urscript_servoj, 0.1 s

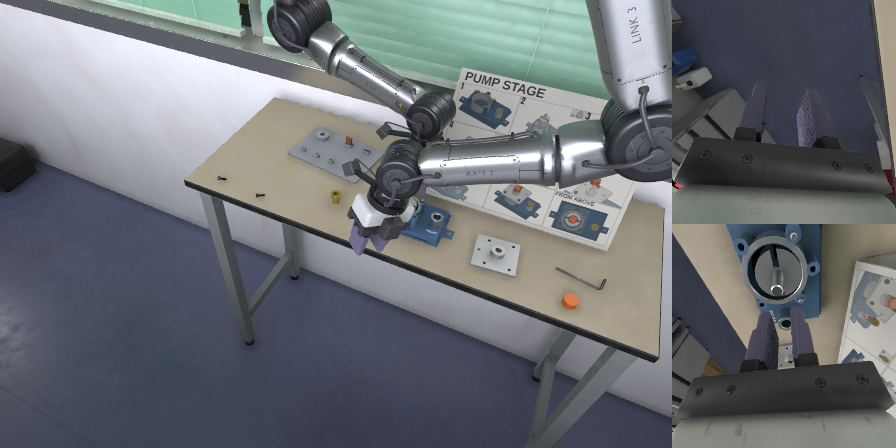R joints -12 2 -92 79 -12 -77 -10, -67 91 117, 1 0 -100, -97 -25 -1, 17. L joints -12 35 -60 109 -1 -58 132, 162 128 150, 21 -18 -96, -88 40 -26, 34. Torso joints 762. Base. Camera 624 460 798, -51 -45 -73, -66 75 0
servoj([-0.2025, 0.0411, -1.6021, 1.3742, -0.2150, -1.3414, -0.1715]) # right
rq_move(210) # right
servoj([-0.2028, 0.6170, -1.0493, 1.9079, -0.0129, -1.0198, 2.3037]) # left
rq_move(164) # left
set_torso([0.762])
set_base([0.000, 0.000, 0.0000])

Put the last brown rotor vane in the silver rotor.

servoj([-0.2173, 0.1226, -1.6216, 1.5242, -0.2330, -1.4261, -0.1556]) # right
servoj([-0.2030, 0.6161, -1.0496, 1.9075, -0.0137, -1.0204, 2.3039]) # left
set_base([0.000, 0.000, 0.0001])
